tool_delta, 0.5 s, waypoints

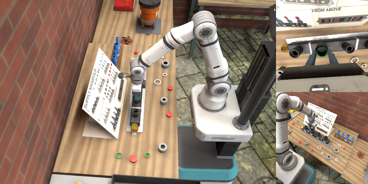R 3 1173 923, 0 100 0, 7 0 100, 39. Base. Camera 1276, 1 78 63, 100 -1 0

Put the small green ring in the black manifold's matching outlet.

R500499497500500500515 B500500500
